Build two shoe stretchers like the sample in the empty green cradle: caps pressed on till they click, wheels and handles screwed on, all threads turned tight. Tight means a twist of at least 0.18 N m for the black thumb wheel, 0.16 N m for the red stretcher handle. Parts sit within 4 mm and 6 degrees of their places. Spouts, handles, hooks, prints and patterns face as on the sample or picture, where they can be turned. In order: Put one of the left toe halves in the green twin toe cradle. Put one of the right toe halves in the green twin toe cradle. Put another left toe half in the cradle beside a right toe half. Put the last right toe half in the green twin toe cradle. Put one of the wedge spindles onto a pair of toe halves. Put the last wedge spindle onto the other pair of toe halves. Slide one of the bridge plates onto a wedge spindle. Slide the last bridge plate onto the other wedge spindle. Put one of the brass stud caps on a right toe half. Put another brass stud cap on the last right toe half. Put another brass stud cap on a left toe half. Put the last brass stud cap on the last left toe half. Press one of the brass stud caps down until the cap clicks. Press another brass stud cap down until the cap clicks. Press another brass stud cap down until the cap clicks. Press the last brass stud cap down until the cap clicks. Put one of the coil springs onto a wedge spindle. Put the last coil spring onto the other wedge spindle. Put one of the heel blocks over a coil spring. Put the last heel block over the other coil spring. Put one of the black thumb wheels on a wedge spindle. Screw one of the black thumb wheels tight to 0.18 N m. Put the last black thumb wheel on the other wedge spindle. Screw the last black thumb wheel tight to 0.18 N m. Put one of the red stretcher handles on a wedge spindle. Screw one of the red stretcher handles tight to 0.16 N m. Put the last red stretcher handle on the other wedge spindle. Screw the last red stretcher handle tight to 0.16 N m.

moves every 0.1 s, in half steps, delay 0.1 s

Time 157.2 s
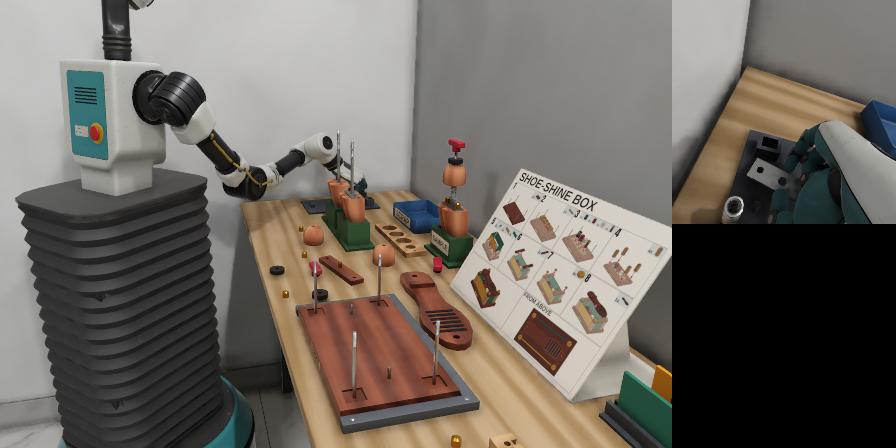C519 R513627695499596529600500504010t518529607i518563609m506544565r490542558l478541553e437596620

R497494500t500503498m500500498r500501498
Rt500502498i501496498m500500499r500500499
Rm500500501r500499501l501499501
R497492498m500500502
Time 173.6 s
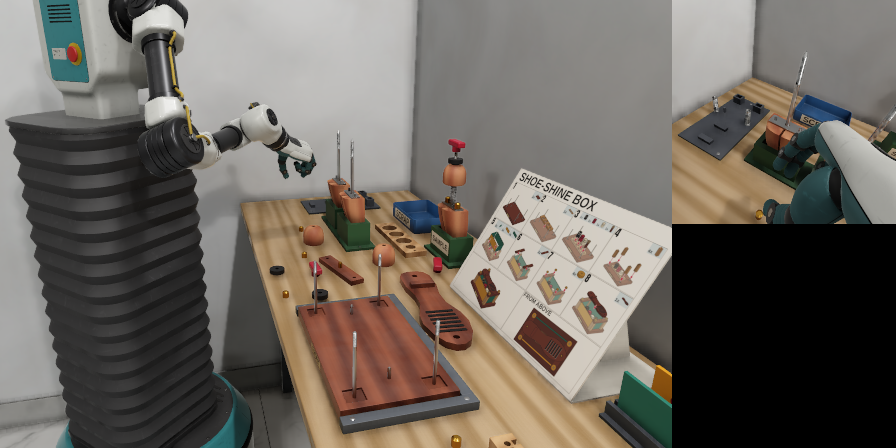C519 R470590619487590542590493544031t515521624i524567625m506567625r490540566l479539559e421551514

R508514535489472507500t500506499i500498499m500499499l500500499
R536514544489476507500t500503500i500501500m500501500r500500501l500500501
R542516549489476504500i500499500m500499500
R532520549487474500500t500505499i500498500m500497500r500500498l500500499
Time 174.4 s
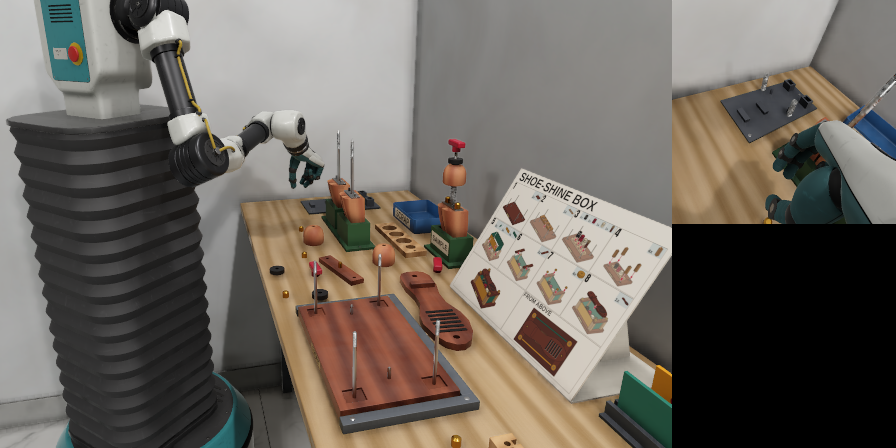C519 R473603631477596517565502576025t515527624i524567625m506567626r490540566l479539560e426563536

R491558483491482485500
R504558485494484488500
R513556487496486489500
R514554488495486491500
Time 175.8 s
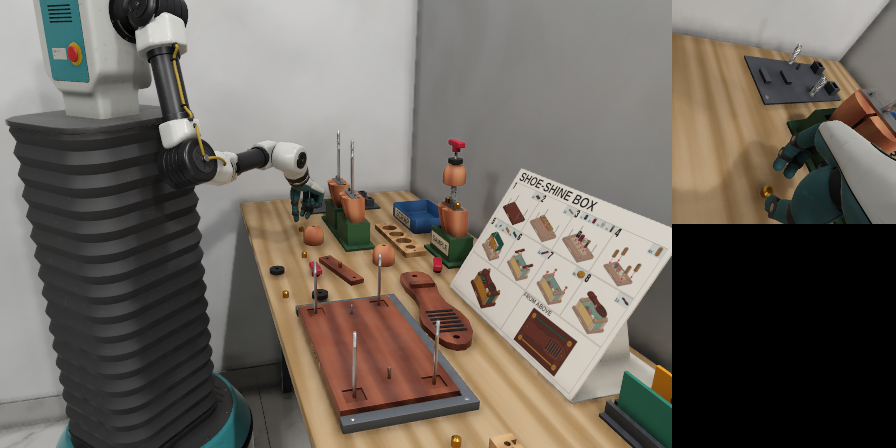C519 R476624625487599507551500586025t515527625i524567625m506567626r490540566l479539560e421565539

R499532504
R499528502501500498500
R499520502
R499510502
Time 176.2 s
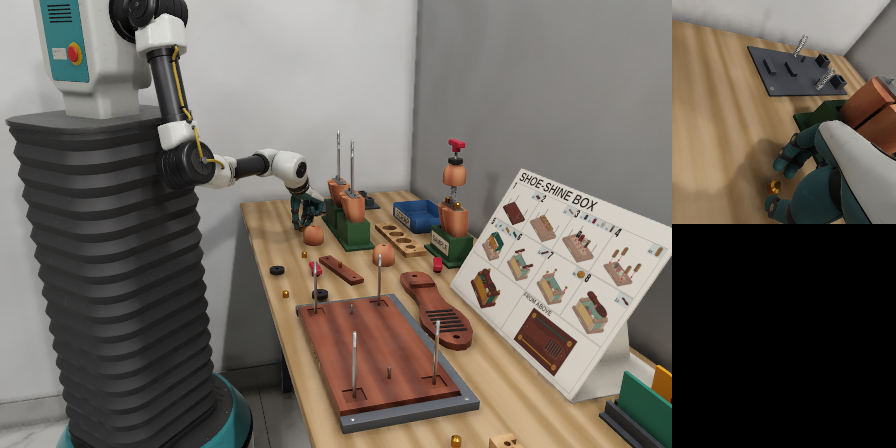C519 R476630626488599507551500586025t515527625i524567625m506567626r490540566l479539560e420566541

hold
hold
Rt500507500i500497501m500494500
hold
Ri500496500m500494499
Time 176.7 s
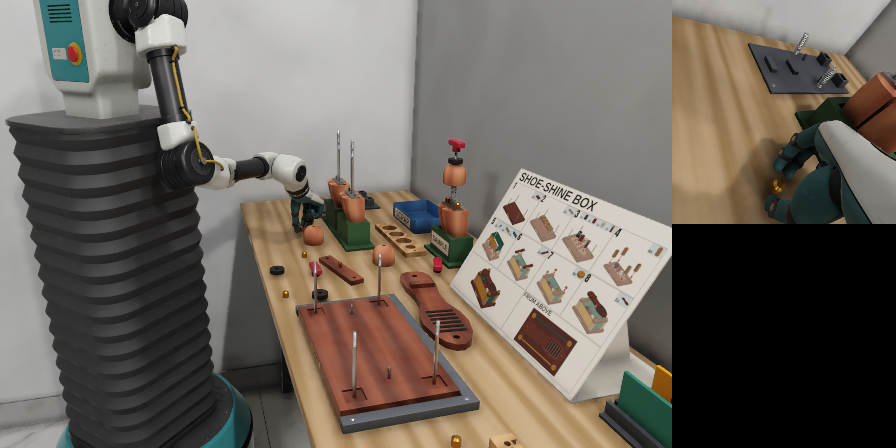C519 R476631626488599507551500586020t515530625i524566626m506564626r490540566l479539560e419567541

Rt500506500i500493500m500494500
Rt500505500m500495500
Rt500505500i500494500m500495500
Rt500500499i500493499m500500499
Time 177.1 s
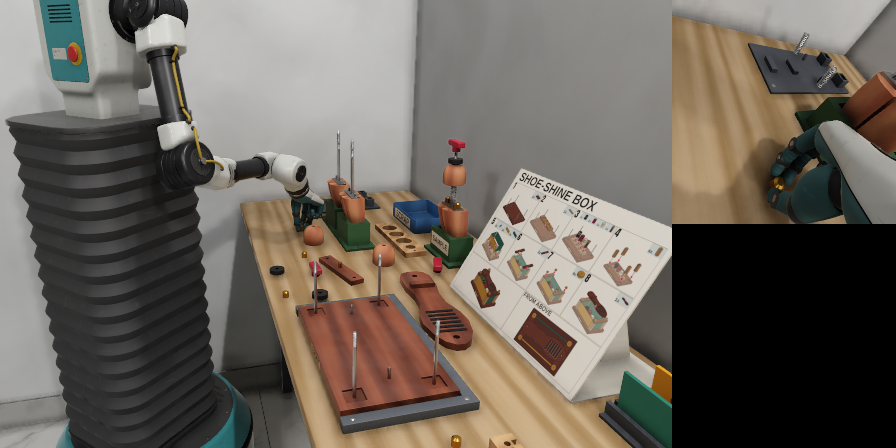C519 R476631626488599507551500586008t515535625i524559626m506558626r490540566l479539560e419567541

Rt500504499i500498499m500498499
Rt500509497i499497498m500496498r500500499l500500499
Rt501512497r500500497l500500497
R499492502t501510497
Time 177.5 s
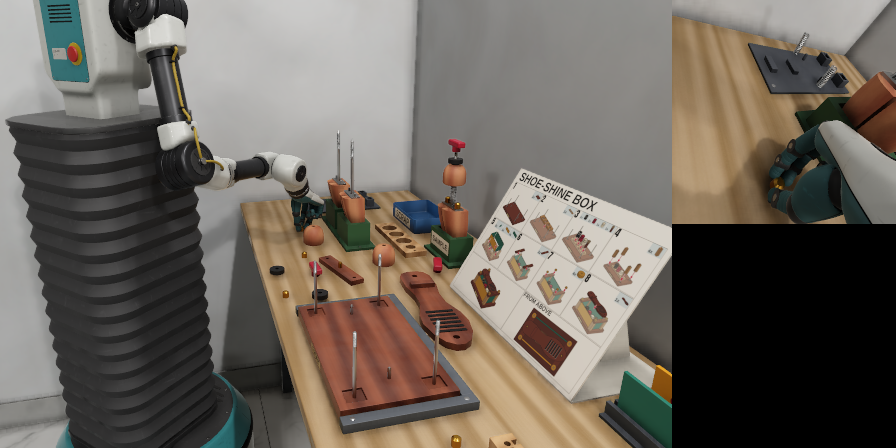C519 R476631626488599507551500586006t515536625i524557625m506557625r490540565l479539559e419567541

R499484502i499495499m500495498r500500497l501500497
R499472502t501509497r500500497l501501498
R499458502r500500497l501501498
R499456502r500500497l500500498
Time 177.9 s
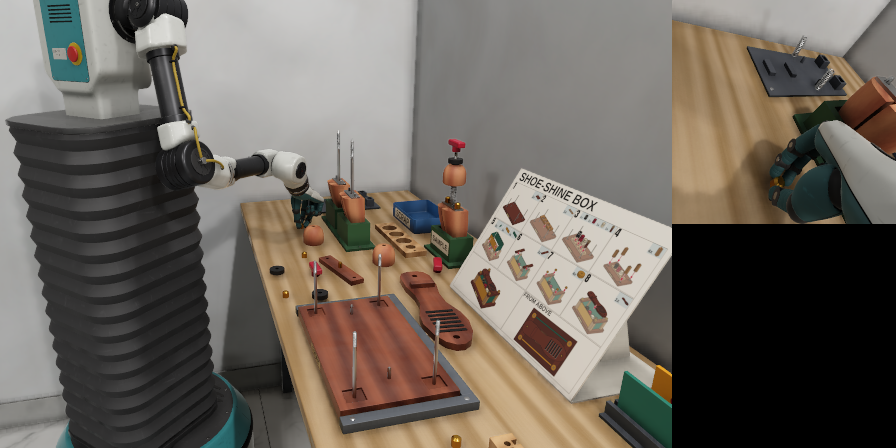C519 R476627626488599507551500586006t515537624i524558626m506558626r490540561l479540555e420566539

R499466502t501510497r500500497l500500498
R499480502
R499490502i499494498r500501498l500501498
hold
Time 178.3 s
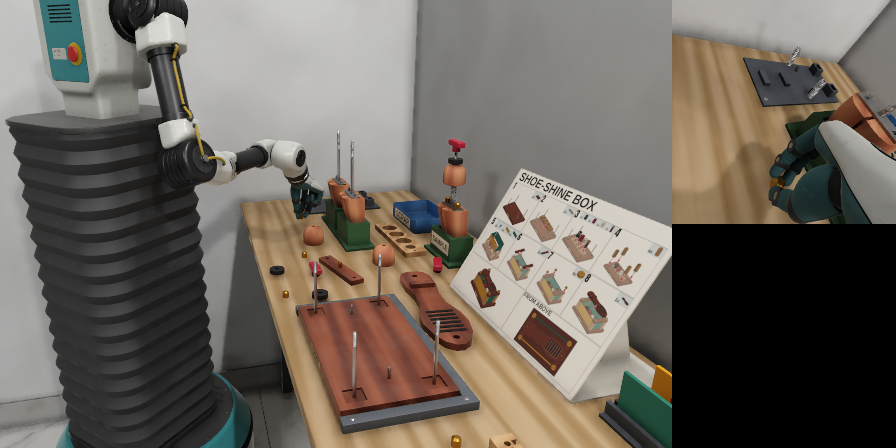C519 R476621626488599507551500586006t515537624i524558626m506558626r491540559l479540553e422565538

hold
R503490500500504497500t502510497r499501499l500501499
R507478495499508494500
R513462490498516490500
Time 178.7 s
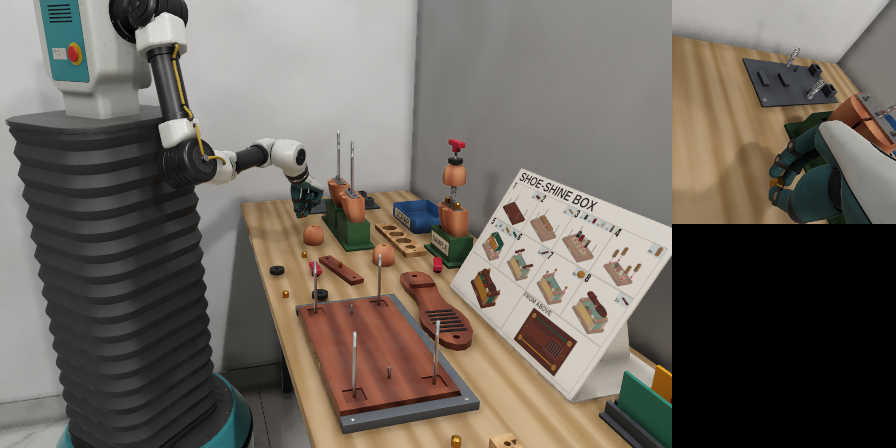C519 R476620625490599507553499585005t515537624i524557626m506557625r490541557l478541552e421564537

R520448485497522485500r500501499
R530432485497530485500
R543420488497536488500t501512496m500494497r500502499
R554418497498536496500i498493497
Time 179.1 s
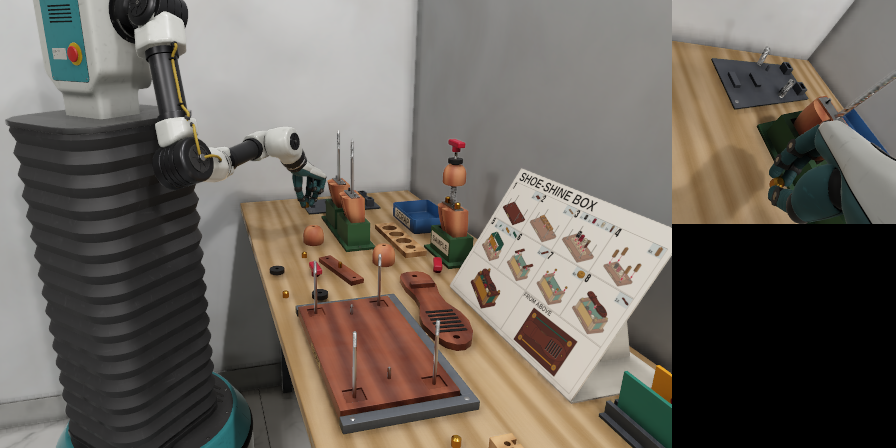C519 R482608622501600507567495574005t516537625i524557626m506557625r490542556l478542551e422563534

R563422504499538502500
R570436518501544506500
R570452531501550508500i498494498
R558474539504548508500
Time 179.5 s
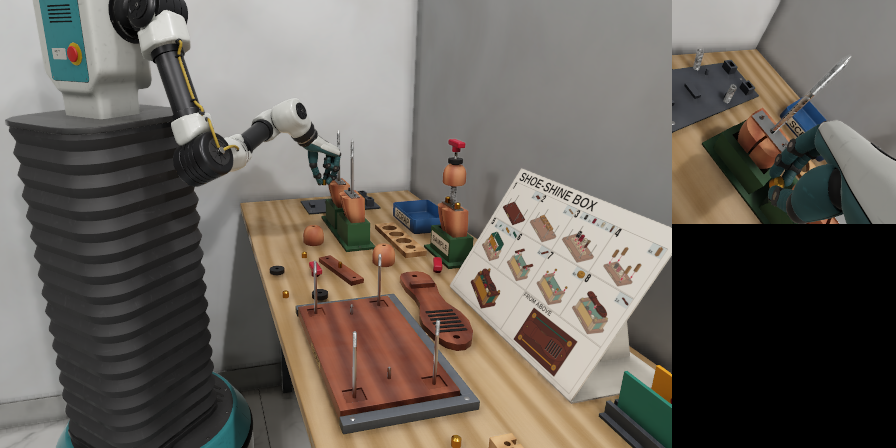C519 R496593624501600507587496550005t516537624i524557625m507557625r490543556l478542551e434563544

R542492541507538508500
R524500534508526506500
R511498522507514503500
R505496509504506501500
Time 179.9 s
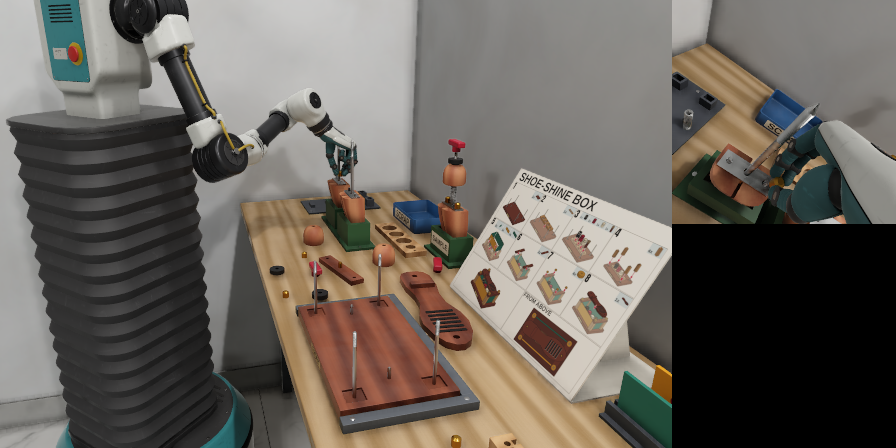C519 R504591631497599512596500526005t516537624i524558625m507557625r490543556l478542551e435565557

hold
R497498500500500500500
hold
hold
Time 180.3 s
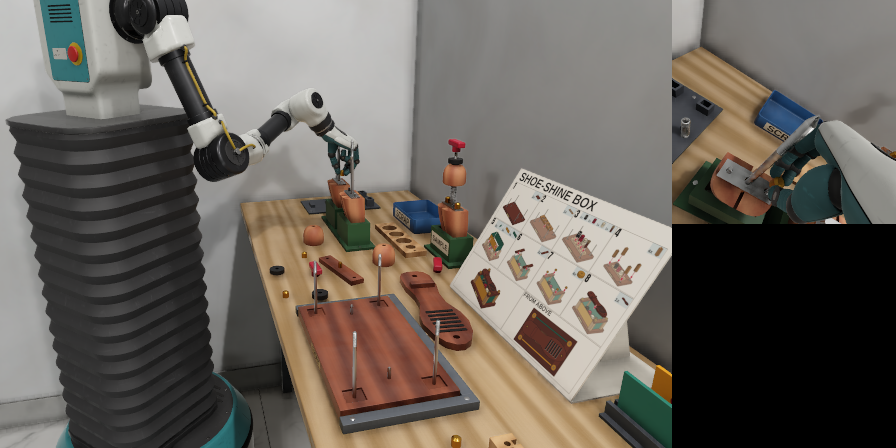C519 R505591632497599513597500525005t516537624i524558625m507557625r490543556l478542551e436565557

hold
R497504500
R496510499
R496514499
R497516500
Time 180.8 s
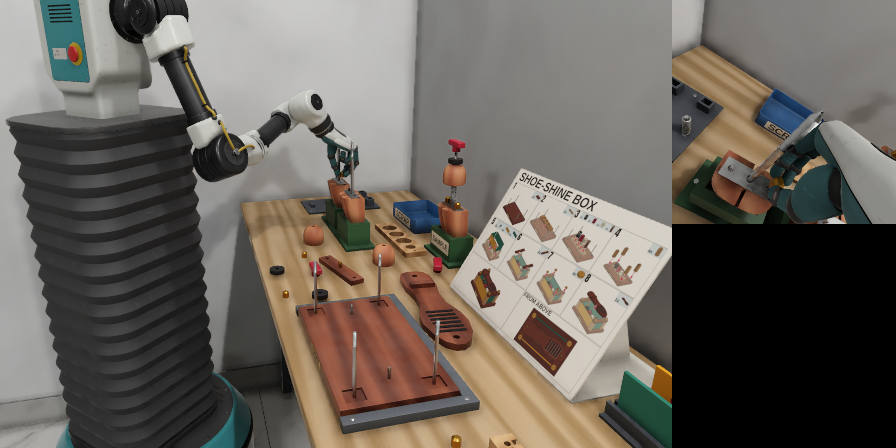C519 R505593632497599513597500525005t516537624i524558625m507557625r490543556l478542551e434566557

R497514500
R497510500
hold
R499498502
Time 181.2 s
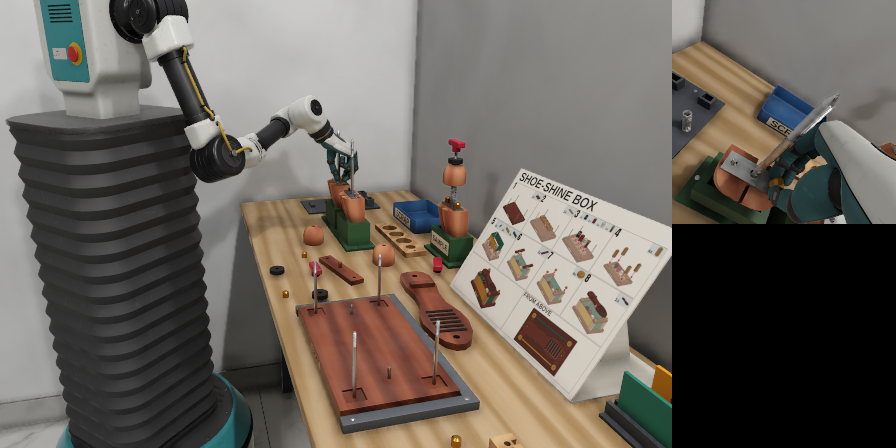C519 R504596632497599513597500525005t516537624i524558625m507557625r490543556l478542551e433566557

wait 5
R499496502
hold
hold
Rt501509497i499495498m499495498
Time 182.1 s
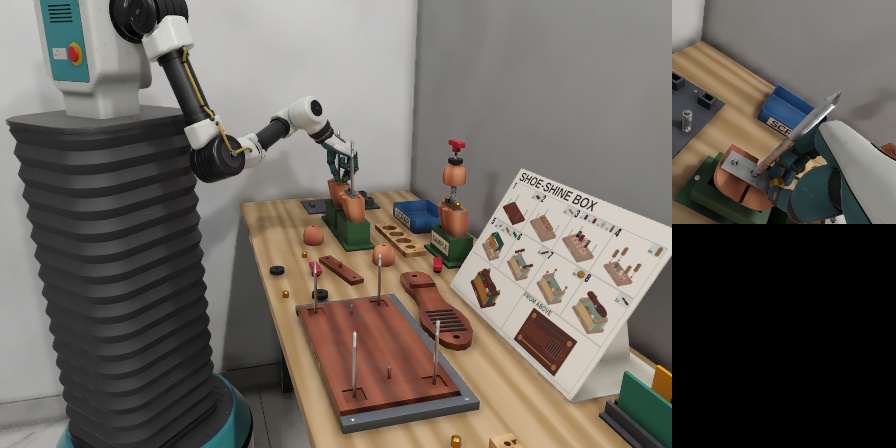C519 R504596632497599513597500525005t516537624i524558625m507557625r490543556l478542551e433566557

Rt500503499i500498499m500498499
Rt500499500i500501500m500501500
Rt500497500i500503500m501504500
Rt500495500i500505500m500506500
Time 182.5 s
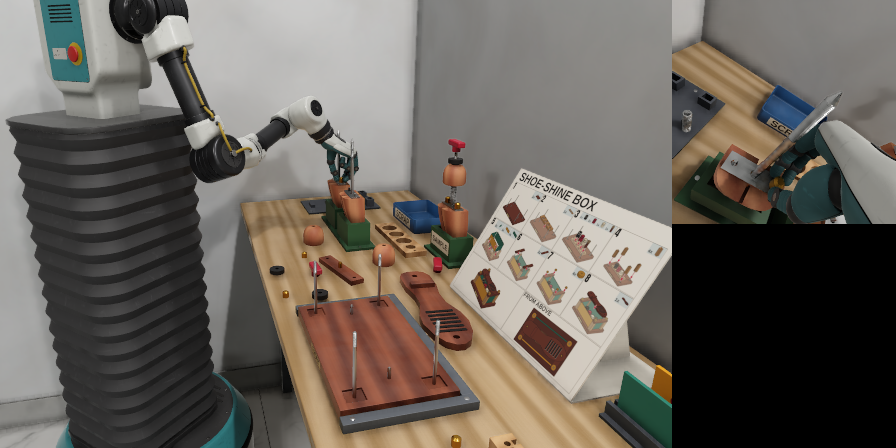C519 R504596632497599513597500525009t515535625i524559625m507559625r490543556l478542551e433566557

Rt500492500i500508500m500508500r500498504l500499501
Rt500494500i500505500m500505500r500499503l500498505
Rt500497500m500502500r500498507l500499504
R497496500r500499504l500499503
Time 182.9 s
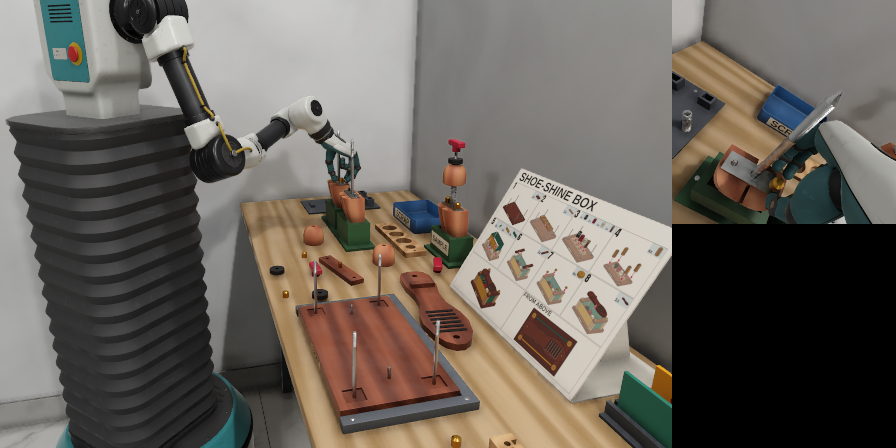C519 R504596632497599513597500525023t515528625i524566625m507566625r490542560l478540555e433566557

R497488500r500500504l500500502
R498478499r500500502
R502464488r500500502l501500502
R499458476500496500500t500499500i500502500m500502500r500500502
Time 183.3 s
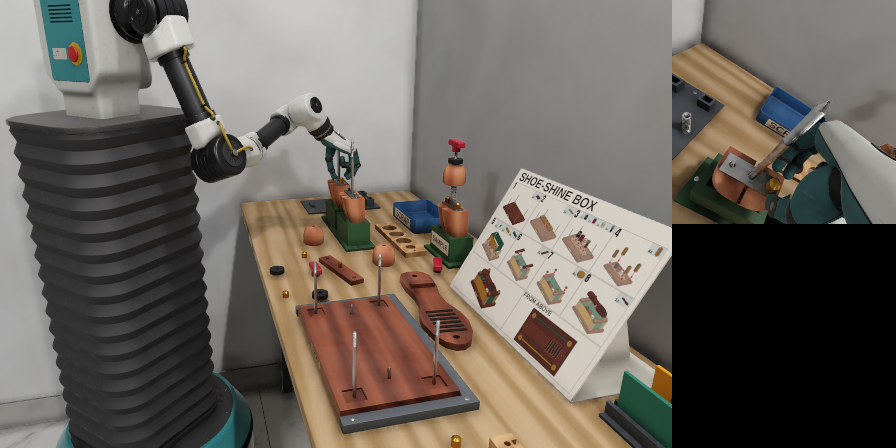C519 R505592631497599513597500525023t515528625i524566625m507566625r490541564l478540557e435565555

R475472464496482502500r500500502l500500502
R447496460492466504500i500501500r500499501l500500502
R429522461489452504500t500499500
R425542466488444503500
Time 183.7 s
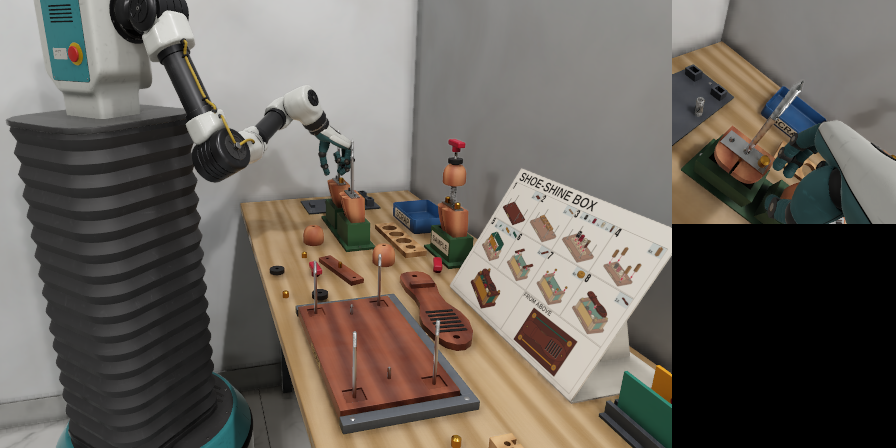C519 R496591622493600507589503546026t515527625i524567625m507567625r490540566l478540559e438560539

R427554473488442503500
R432558476489444504500
R442552479489454504500
R454540484492464504500
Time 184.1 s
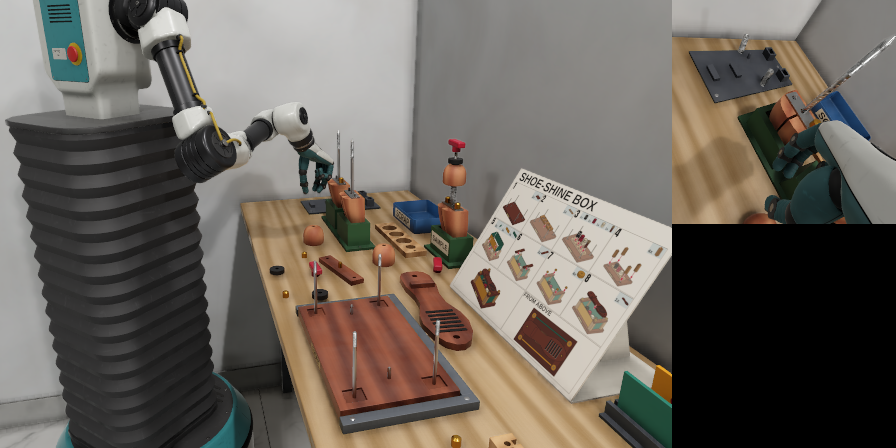C519 R481603616491599495564510576026t515526625i524567625m507567625r490540566l478540560e432558529

R468528489495474503500
R481516495496484502500
R491506498
hold
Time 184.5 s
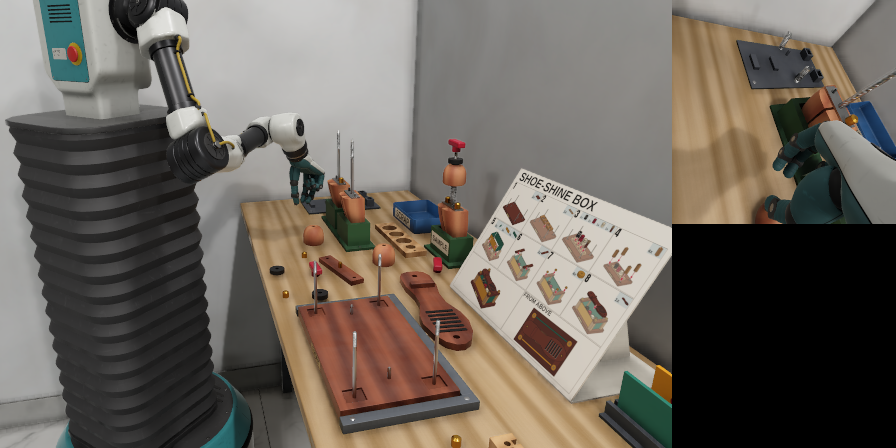C519 R477608614490599490553514584026t515526625i524567625m507567625r490540566l478540560e430558528

hold
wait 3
R499498504
hold
hold
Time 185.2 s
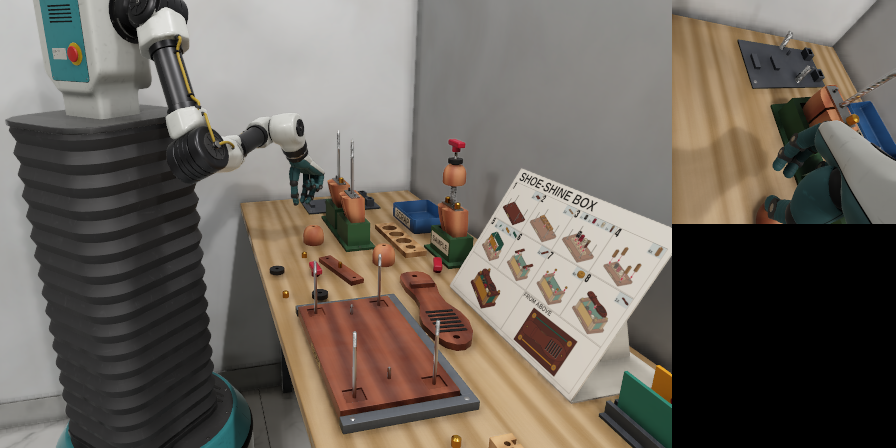C519 R477607614490599490553514584026t515526625i524567625m507567625r490540566l478540560e430558528

hold
B499499500
B496497500
B492494500
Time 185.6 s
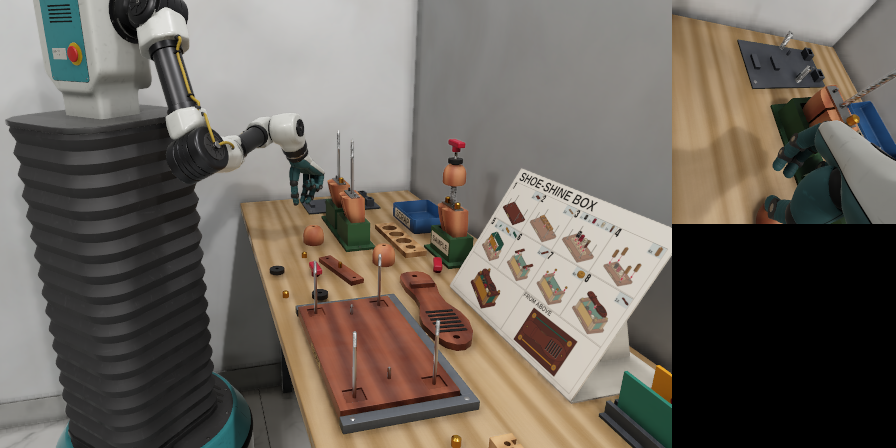C519 R477608613490599490553514584026t515526625i524567625m507567625r490540566l478540560e430558527

B488491500
B484487500
B481484500
B478482501
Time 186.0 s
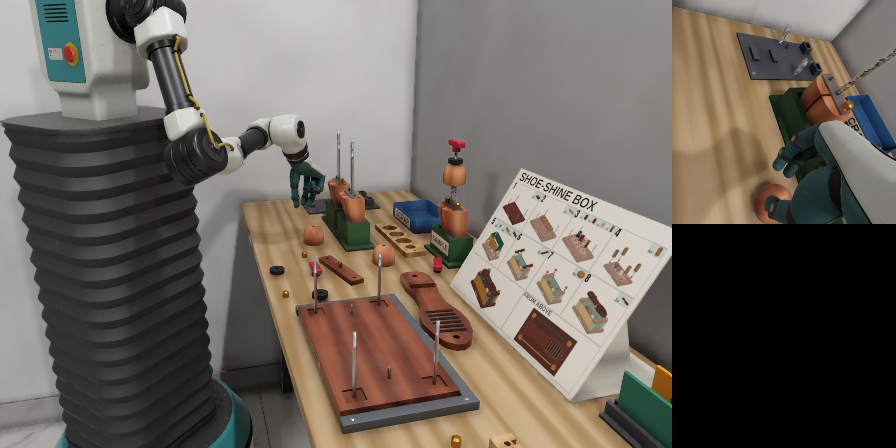C519 R478608605490599490553514584026t515526625i524567625m507567625r490540566l478540560e431558519

B474480501
B471478500
B469475500
B467473501
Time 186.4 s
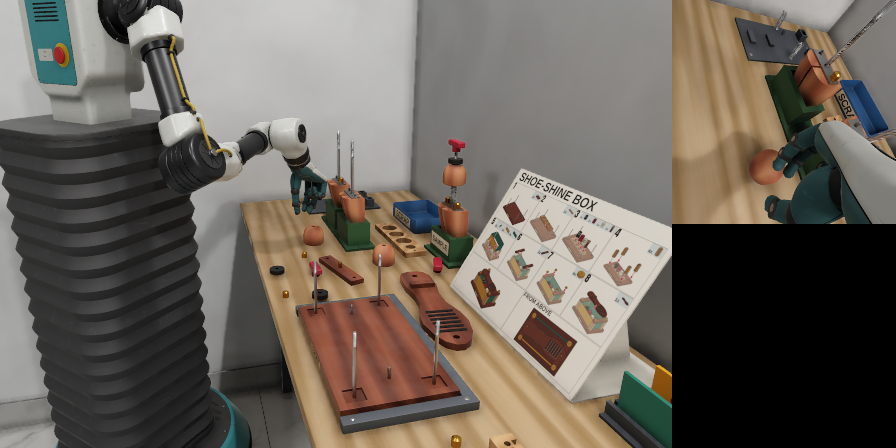C519 R479608590490599490553514584026t515526625i524567625m507567625r490540566l478540560e433558504

R500498500 B466473501
B464472500
B464471500
B463471501
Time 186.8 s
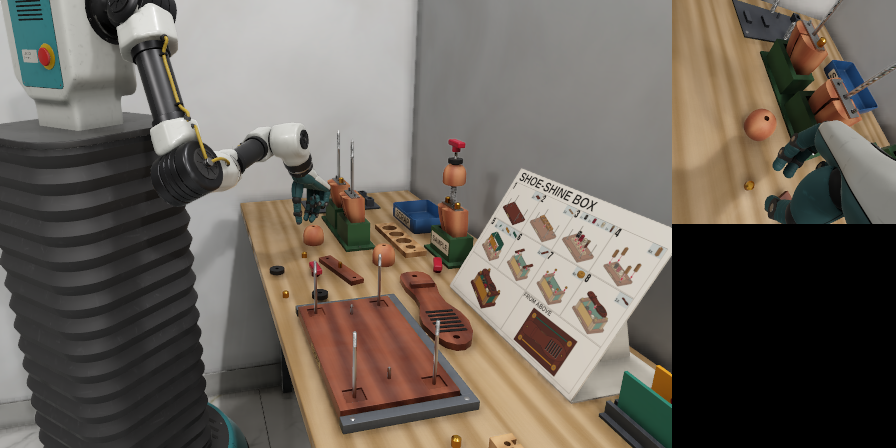C519 R482608570490599490553514584026t515526625i524567625m507567625r490540566l478540560e435558484

B463471501
R499498502 B464472500
B466472500
B467474500
